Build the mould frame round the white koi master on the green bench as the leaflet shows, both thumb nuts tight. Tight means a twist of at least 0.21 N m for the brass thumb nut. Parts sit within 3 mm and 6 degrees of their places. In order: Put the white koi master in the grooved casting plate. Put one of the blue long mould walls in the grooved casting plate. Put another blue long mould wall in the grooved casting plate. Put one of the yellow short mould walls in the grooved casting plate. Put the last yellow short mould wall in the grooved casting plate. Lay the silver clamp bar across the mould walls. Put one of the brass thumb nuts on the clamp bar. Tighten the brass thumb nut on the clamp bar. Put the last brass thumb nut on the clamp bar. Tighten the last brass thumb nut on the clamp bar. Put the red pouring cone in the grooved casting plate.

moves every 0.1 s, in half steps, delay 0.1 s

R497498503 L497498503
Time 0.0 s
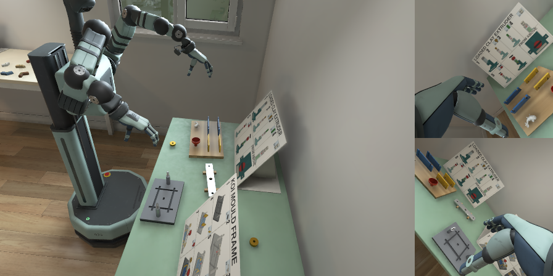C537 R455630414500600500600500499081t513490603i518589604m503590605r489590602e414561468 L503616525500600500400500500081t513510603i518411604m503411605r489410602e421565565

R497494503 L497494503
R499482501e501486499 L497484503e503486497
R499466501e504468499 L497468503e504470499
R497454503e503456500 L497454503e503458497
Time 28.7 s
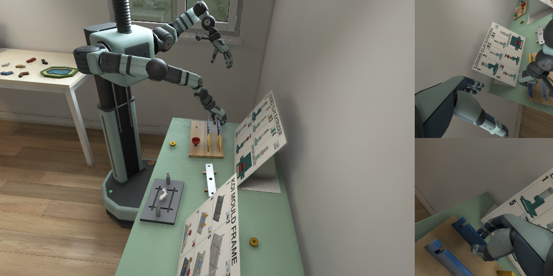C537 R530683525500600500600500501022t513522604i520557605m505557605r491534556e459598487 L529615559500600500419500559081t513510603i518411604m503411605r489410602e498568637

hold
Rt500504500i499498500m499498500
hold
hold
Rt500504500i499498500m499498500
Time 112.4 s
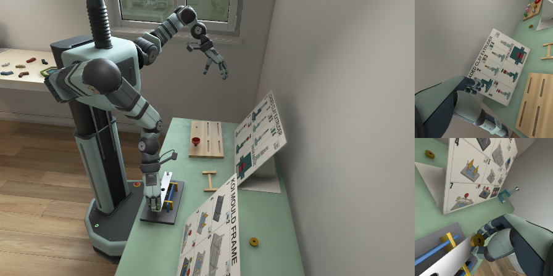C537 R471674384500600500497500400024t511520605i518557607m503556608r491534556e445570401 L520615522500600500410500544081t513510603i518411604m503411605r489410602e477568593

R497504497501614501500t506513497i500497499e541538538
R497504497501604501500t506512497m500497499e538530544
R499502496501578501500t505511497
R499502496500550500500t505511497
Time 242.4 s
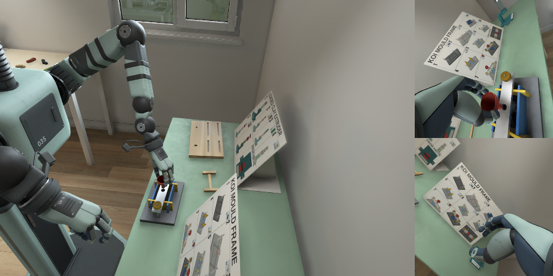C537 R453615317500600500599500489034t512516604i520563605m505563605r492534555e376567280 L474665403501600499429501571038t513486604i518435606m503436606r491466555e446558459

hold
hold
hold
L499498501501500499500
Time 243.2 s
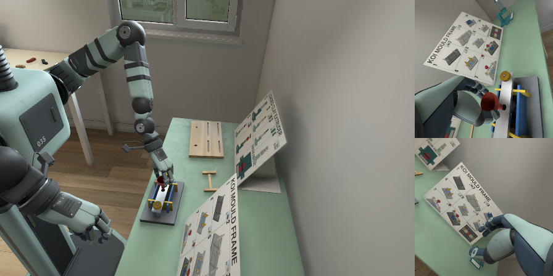C537 R452615317500600500599500489034t512516604i520563605m505563605r492534555e376567280 L474666403502600499429502571038t513486604i518435606m503436606r491466555e446559459

L498510504
L497508503
L497502500499500499500
hold
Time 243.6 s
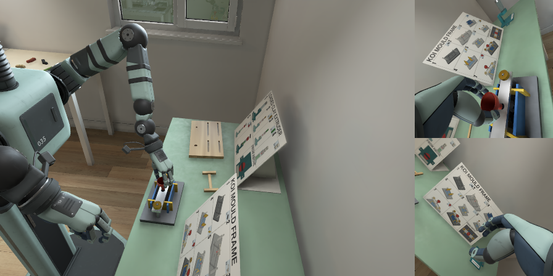C537 R453615317500600500599500489034t512516604i520563605m505563605r492534555e376567280 L474667403502600497429503571038t513486604i518435606m503436606r491466555e447561460

hold
hold
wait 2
L498500504
hold
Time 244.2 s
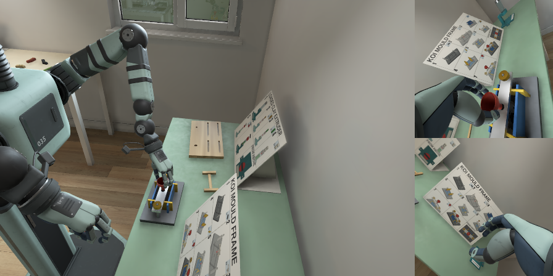C537 R452615317500600500599500489034t512516604i520563605m505563605r492534555e376567280 L474667403502600497429504571038t513486604i518435606m503436606r491466555e447561461

L498500504
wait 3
L499500501
L497502500
L497504500
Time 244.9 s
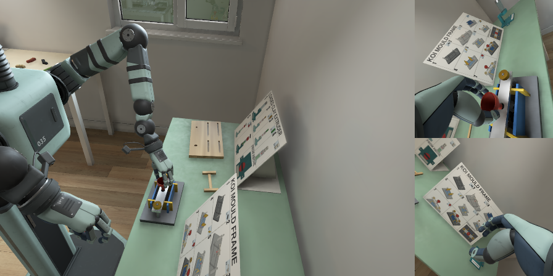C537 R452615317500600500599500489034t512516604i520563605m505563605r492534555e376567280 L474668404502600497429504571038t513486604i518435606m503436606r491466555e447561461

L499506501
L497510503
L497512503
L497512503
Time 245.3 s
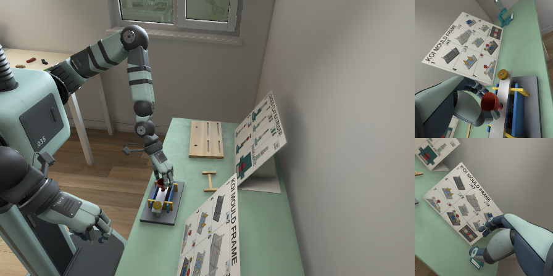C537 R452615317500600500599500489034t512516604i520563605m505563605r492534555e376567280 L474670404502600497429504571038t513486604i518435606m503436606r491466555e448563460

L499512501
L499512501
L499510501
hold
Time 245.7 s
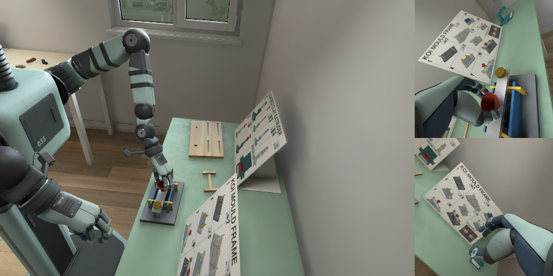C537 R452615317500600500599500489034t512516604i520563605m505563605r492534555e376567280 L474672404502600497429504571038t513486604i518435606m503436606r491466555e449565460

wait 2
Lt500499500m500501500
Lt501500500m500501500
Lt500501500i500499500m500499500
Lt500501500m500499500
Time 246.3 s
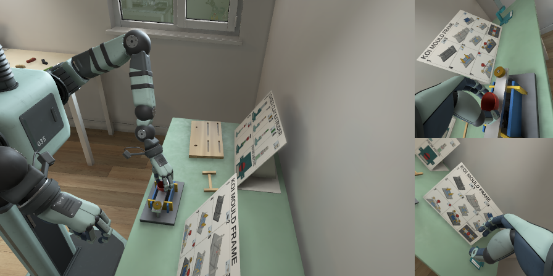C537 R452615317500600500599500489034t512516604i520563605m505563605r492534555e376567280 L474673403502600497429504571038t514486604i518435606m503436606r491466555e449565460

Lt500501500i500498500m500498500
Lt500502500i500498500m500498500
Lt499505500i500494499m500494499
Lt499508500i501492499m501492499
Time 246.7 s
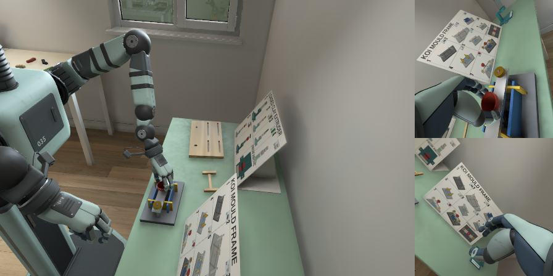C537 R452615317500600500599500489034t512516604i520563605m505563605r492534555e376567280 L474673403502600497429504571042t514488604i518433606m503434606r491466555e449565460

Lt499506500i501495499m502494499
Lt499503500
hold
Lm501500500
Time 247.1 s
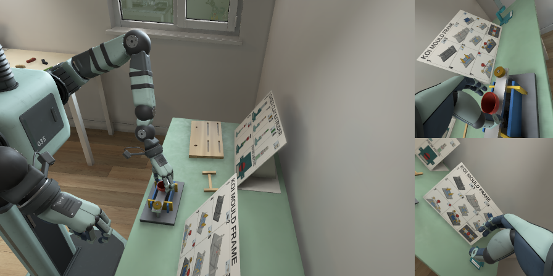C537 R452615317500600500599500489034t512516604i520563605m505563605r492534555e376567280 L474673403502600497429504571055t512494604i519427605m505427605r491466555e449565460

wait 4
L497494503
L497488503
L497476503
L499464501501500501500
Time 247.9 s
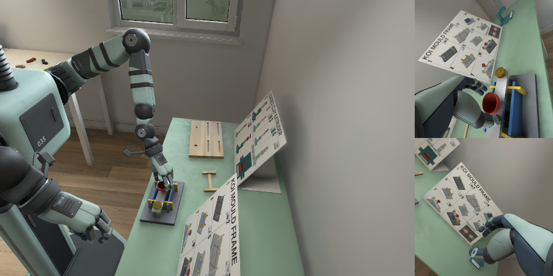C537 R453615317500600500599500489034t512516604i520563605m505563605r492534555e376567280 L474670404502600497429504571055t512494604i519427605m505427605r491466555e448563460

L499450501
L499434501
L497416503
L497402503501500501500e444434519
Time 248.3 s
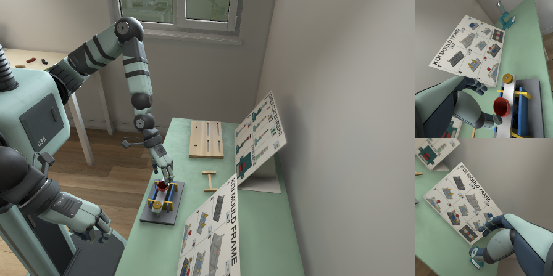C537 R453615317500600500599500489034t512516604i520563605m505563605r492534555e376567280 L474657403502600498429503571055t512494604i519427605m505427605r491466555e441552462

L497394503e437436521
L497390503504500502500e433440519
L489392502e429444517
L469400505
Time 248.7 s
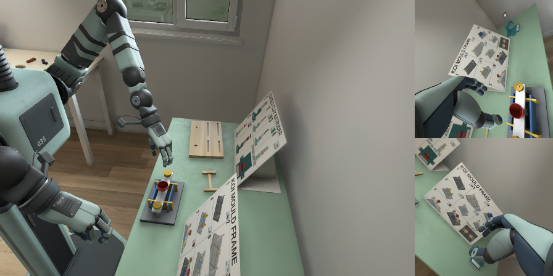C537 R452615317500600500599500489034t512516604i520563605m505563605r492534555e376567280 L473635404501600499429501571055t512494604i519427605m505427605r491466555e427539466

L442424508
L413458510501500501500
L408504512e469490526
L422548510499500499500e515510513
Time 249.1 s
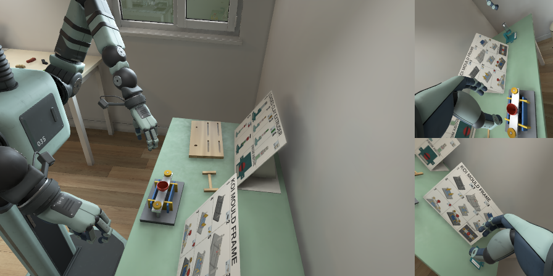C537 R452615317500600500599500489034t512516604i520563605m505563605r492534555e376566280 L457625405501600500429500571055t512494604i519427605m505427605r491466555e414533471

L452574507496500498500e554528499
L483580502e586556504
L497572500e602586528
L500558500497500500500e596606547
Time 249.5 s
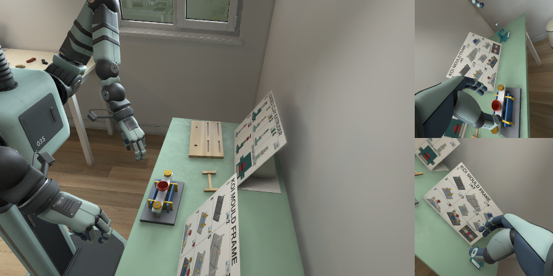C537 R453615317500600500599500489034t512516604i520563605m505563605r492534555e377566280 L452641405501600498429502571055t512494604i519427605m505427605r491466555e430544474

L497536503e567588542
Le530546521
hold
hold
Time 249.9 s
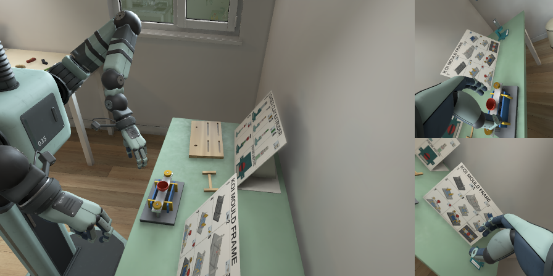C537 R452615317500600500599500489034t512516604i520563605m505563605r492534555e376567280 L452646406501600497429503571055t512494604i519427605m505427605r491466555e438555479

L499500501
hold
L500500503
hold
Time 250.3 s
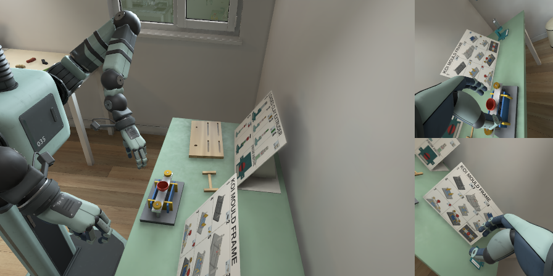C537 R453615317500600500599500489034t512516604i520563605m505563605r492534555e376567280 L452646406501600497429503571055t512494604i519427605m505427605r491466555e438555479

hold
hold
hold
hold
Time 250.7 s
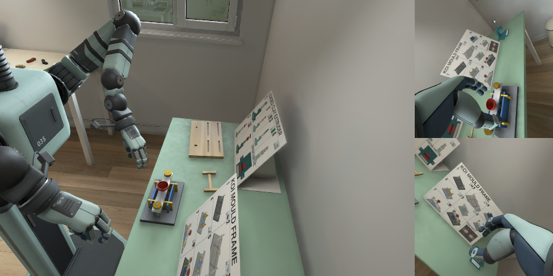C537 R452615317500600500599500489034t512516604i520563605m505563605r492534555e376567280 L452646406501600497429503571055t512494604i519427605m505427605r491466555e438555479

hold
hold
hold
hold
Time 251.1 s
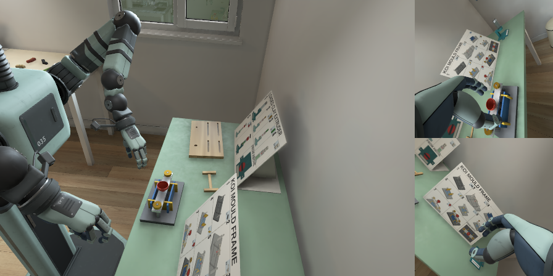C537 R452615317500600500599500489034t512516604i520563605m505563605r492534555e376567280 L452646406501600497429503571055t512494604i519427605m505427605r491466555e438555479

done
